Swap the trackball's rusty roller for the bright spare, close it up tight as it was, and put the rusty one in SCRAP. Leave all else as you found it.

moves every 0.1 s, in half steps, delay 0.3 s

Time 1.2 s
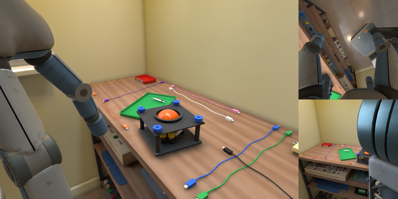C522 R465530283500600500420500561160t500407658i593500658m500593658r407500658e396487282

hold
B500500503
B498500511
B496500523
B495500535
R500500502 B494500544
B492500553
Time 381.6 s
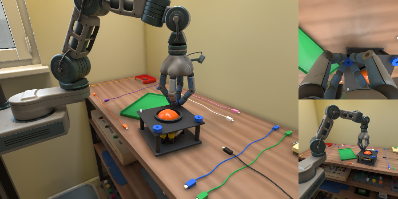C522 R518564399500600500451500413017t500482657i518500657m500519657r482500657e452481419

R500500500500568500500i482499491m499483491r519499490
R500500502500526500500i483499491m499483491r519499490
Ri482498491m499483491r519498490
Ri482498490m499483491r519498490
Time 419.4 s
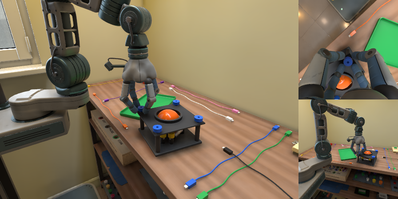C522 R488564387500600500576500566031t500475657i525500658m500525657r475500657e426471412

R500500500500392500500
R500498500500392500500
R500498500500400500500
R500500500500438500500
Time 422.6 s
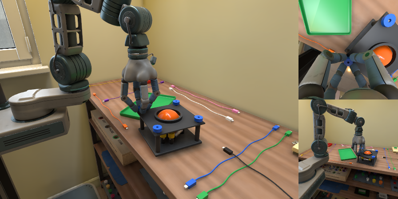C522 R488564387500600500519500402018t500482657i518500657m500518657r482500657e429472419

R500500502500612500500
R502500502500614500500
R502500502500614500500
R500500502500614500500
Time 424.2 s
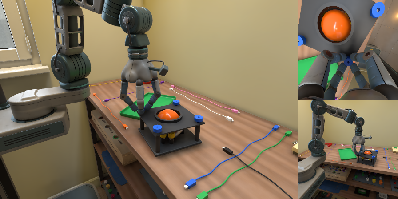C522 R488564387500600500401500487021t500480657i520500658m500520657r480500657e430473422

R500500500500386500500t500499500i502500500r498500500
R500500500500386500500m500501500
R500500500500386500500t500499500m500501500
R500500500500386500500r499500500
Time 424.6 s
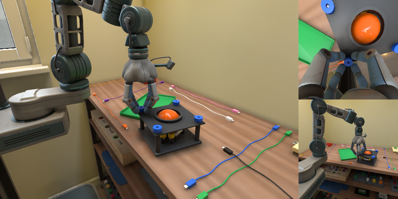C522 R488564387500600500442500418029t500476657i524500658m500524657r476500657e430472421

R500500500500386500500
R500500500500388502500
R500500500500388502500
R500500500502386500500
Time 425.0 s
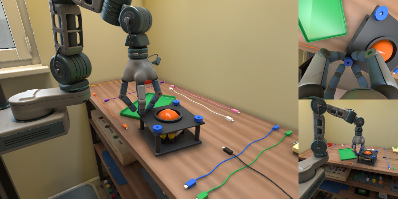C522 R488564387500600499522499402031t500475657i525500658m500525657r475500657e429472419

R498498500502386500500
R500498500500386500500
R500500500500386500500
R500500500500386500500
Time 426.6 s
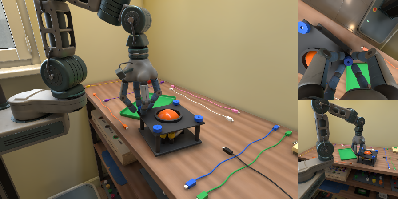C522 R488564387500600500461500592031t500475657i526500658m500525657r475500657e424471406

R500500502500500500500
hold
Rt500504500i495500500m500495500r504500500
hold
Rt500504500i495500500r504500500
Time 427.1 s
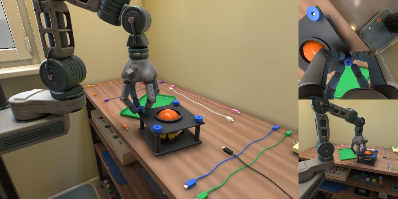C522 R488564387500600500443500582031t500475657i526500658m500525657r475500657e424471404

R500498500500502500500t500504500i494500500m500495500r504500500
R500500500500510500500t500499500i500500499m500495500r504500500
R500500500500546498500t500499500i500500499m500501500r504500500
R500500500500588500500t500503499i493500498m500496498r503500499
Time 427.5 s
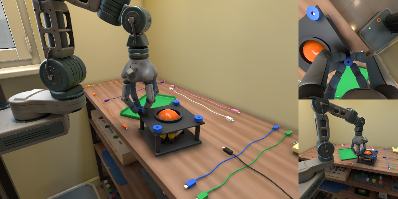C522 R488564387500600500444500583023t500479657i522500658m500521657r479500657e424471404

R500500500500610500500t500509497i486500495m500488494r510500495
R500500500500614500500t500512495i480500491m500482491r516500491
R500500500500614500500t500512495i480500490m500482491r517500491
R500500500500614500500i481500490
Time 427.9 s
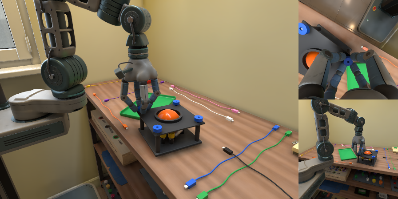C522 R488564387500600500484500599021t500480657i520500658m500519657r481500658e424471406

R500500500500612500500
R500500500500612500500
R500500500500614500500t500511494
R500500500500614500500
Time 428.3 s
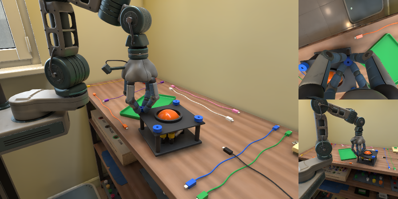C522 R488564387500600500562500579018t500481657i518500658m500518657r482500657e425471410

R500500502500614500500
R500500502500614500500
R500500502500614500500
R500500502500614500500
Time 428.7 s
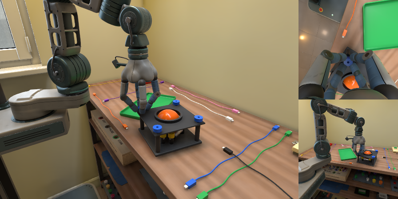C522 R488564387500600500600500508018t500481657i518500657m500518657r482500657e427471414

R500500502500612500500
R500500502500612500500
R500500502500614500500
R500500502500614500500
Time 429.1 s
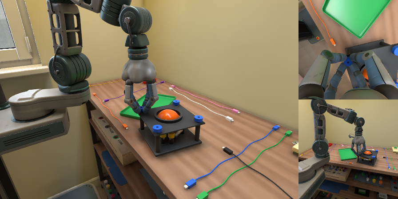C522 R488564387500600500573500431018t500481657i518500657m500518657r482500657e428472417

R500500502500614500500
R500500502500612500500
R500500502500612500500
R500500502500614500500t500510495m499483490
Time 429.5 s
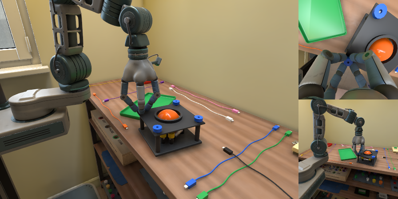C522 R488564387500600500498500400018t500481657i518500657m500518657r482500657e429472419

R500500502500614500500m499483490
R502500502500614500500m499483490
R502500502500614500500m499483491
R500498502500606500500m498483491r516501491
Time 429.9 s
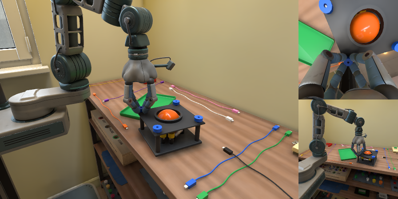C522 R488564387500600500425500434018t500481657i518500657m500518657r482500657e430472421

R500498502500566500500i481501489m498483491r516501491
R502500500500526500500i480501489m498483491
Ri480501489m498483491
Ri481501489m498483491
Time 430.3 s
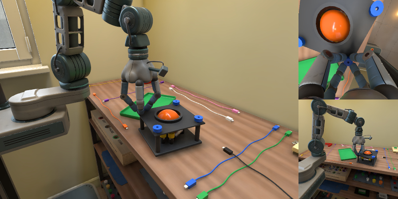C522 R488564387500600500400500505018t500481657i518500657m500518657r482500657e431473422

Rt500508497i485501493m499487494r512501494
R500498502500498498500t500503499i495500498m500495498r504500498
R500498502500490498500t500499500i501500500m500501500r499500500
R502500500500452500500t500497500i503500500m500503500r497500500
R502500500500412500500t500496500i504500500m500504500r496500500
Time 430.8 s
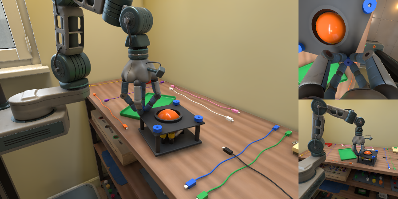C522 R488564387500600500401500510018t500481657i518500657m500518657r482500657e431473422

R500500500500390500500
R500500500500386500500t500499500
R500500500500386500500i502500500m500501500r498500500
R500500500500386500500t500499500m500502500
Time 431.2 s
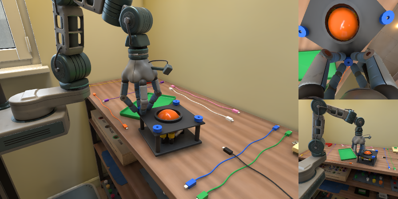C522 R488564387500600500405500467026t500477657i523500658m500522657r478500657e430473422

R500500500500386500500r498500500
R500500500500386500500t500498500
R500500498500388500500m500501500
R498500498500388500500
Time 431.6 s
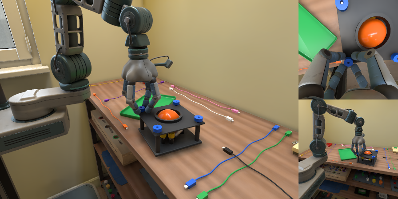C522 R488564387500600500461500408029t500476657i525500658m500524657r476500657e430472421

R498500500500386502500
R500500500500386502500
R500500500500386500500
R500500500502386500500
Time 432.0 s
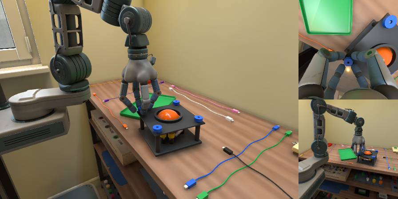C522 R488564387500600500541499409031t500475657i525500658m500525657r475500657e429472419

R500498500500386500500
R500500500500388500500
R500500500500388500500
R500500500500386500500
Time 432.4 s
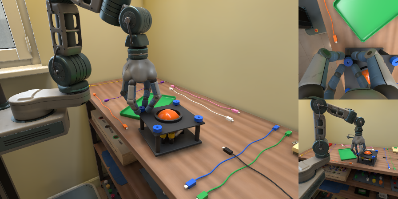C522 R488564387500600500595500470032t500475657i525500658m500525657r475500657e428472417

R500500500500386500500
R500500500500386500500
R500500500500388500500
R500500500500388500500
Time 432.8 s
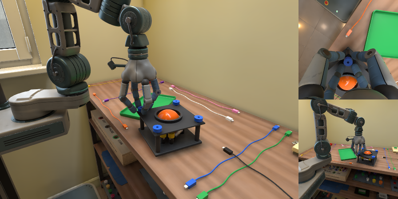C522 R488564387500600500587500550032t500475657i525500658m500525657r475500657e426471413

R500500500500386500500
R500500500500386500500
R500500500500386500500
R500498500500394500500
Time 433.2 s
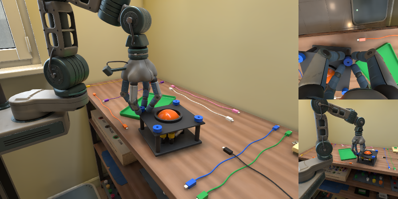C522 R488564387500600500522500598032t500475657i525500658m500525657r475500657e425471409

R500498500500434500500
R500500500500476500500
R500500500500496500500
R500500500
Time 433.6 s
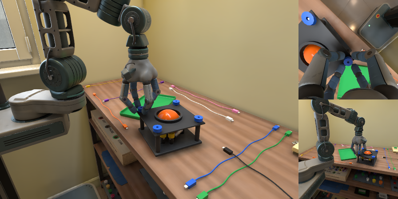C522 R488564387500600500447500585032t500475657i525500658m500525657r475500657e424471405

Rt500504500i494500499m500495500r504500500
hold
Rt500504500i494500499m500495500r504500500
R500500500500502500500t500504500i495500500m500495500r504500500
R500500500500510500500t500504500i501500500m500495500r504500500
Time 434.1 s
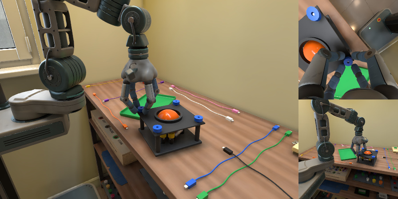C522 R488564387500600500444500583030t500476657i524500658m500524657r476500657e423471404

R500500500500546500500t500499500i501500500m500500499r504500500
R500500502500588500500t500502498i494500497m500495497r504500498e507500525
R500500500500610500500t500507497i486500494m500488494r510500495
R500500500500614500500t500512494i480500490m500482491r516500491
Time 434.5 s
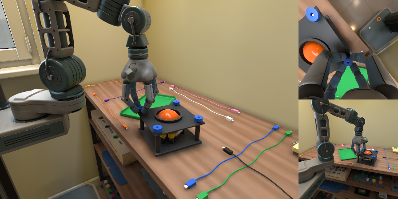C522 R488564387500600500445500583021t500480657i520500658m500520658r480500657e423471404

R500500500500614500500m500482491r516500491
R500500500500614500500
R500500500498612500500t500510495
R500500500500612500500
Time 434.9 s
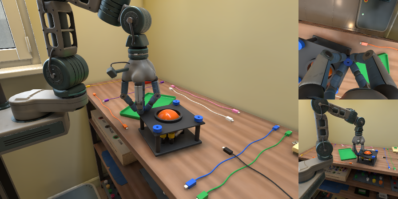C522 R488564387500600500515500599018t500481657i519500657m500518657r481500657e425471409

R500498500500614500500
R500498500500614500500
R500500500500614500500
R500500500500614500500
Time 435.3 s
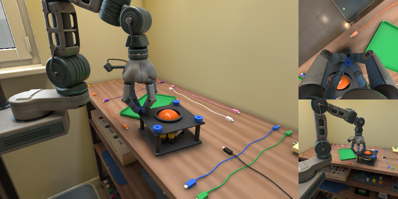C522 R488564387500600500583500556018t500481656i518500657m500518657r482500657e426471413

R500498500500614500500
R500498502500614500500
R500500502500614500500
R500500502500612500500
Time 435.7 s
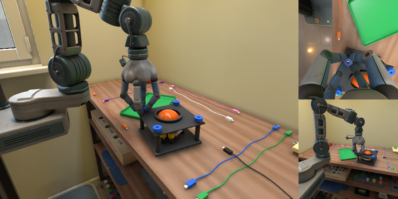C522 R488564387500600500597500476018t500481656i518500657m500518657r482500657e428472416

R500498502500612500500
R500498502500614500500
R500500502500614500500
R500500502500614500500
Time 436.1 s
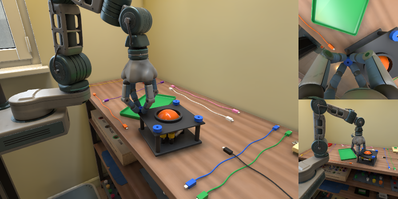C522 R488564387500600500548500412018t500481656i518500657m500518657r481500657e429472419

R500498502500614500500
R500498502500612500500
R500500502500612500500
R500500502500614500500
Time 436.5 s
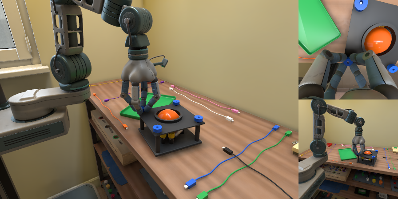C522 R488564387500600500478500403018t500481656i518500657m500518657r481500657e430472420

R500498502500614500500
R500498502500606500500
R502500502500568500500
hold
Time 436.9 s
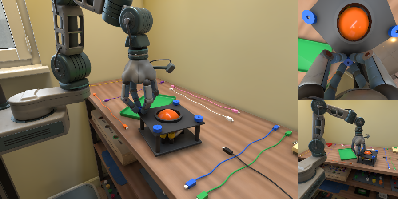C522 R488564387500600500408500460018t500481656i518500657m500518657r482500656e431473422

hold
hold
Rt500505498i491500496m501491496r508500496
R500498502500490498500t500500501i499500500m500501500r499500500
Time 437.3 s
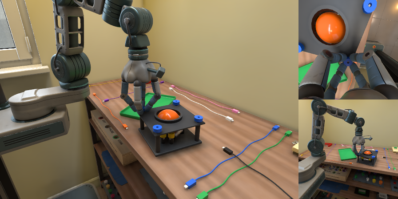C522 R488564387500600500401500510018t500481656i518500657m500518657r482500656e431473422

R500498502500454498500t500498500i502500500m500502500r498500500
R502500502500414500500t500496500i504500500m500504500r496500500
R502500500500394500500t500497499i503500499
R500500498500392500500
R500500500500392500500
